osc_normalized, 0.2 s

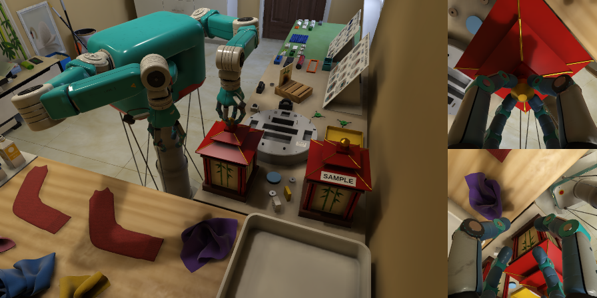R 432 -309 336, 0 0 -100, -32 95 -1, 42, tips 0 -28 123, 28 0 123, 0 27 123, -27 0 123. L 473 -75 295, 1 0 -100, 26 -97 0, 22, tips 0 17 123, 17 0 123, 0 -18 123, -18 0 123. Base. Camera 967 -697 872, -49 57 -66, 78 63 -2

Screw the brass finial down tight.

[0.000, 0.000, 0.000, 0.000, 0.000, 0.000, 0.34, 0.000, 0.000, 0.000, 0.000, 0.000, 0.000, 0.000, 0.000, 0.000, 0.000, 0.000, 0.000, -0.002, 0.000, -0.001, 0.009, 0.008, -0.691, 0.89, 0.000, 0.000, 0.000, 0.000, 0.000, 0.000, 0.000, 0.000, 0.000, 0.000, 0.000, 0.000, 0.000, 0.000, 0.000]
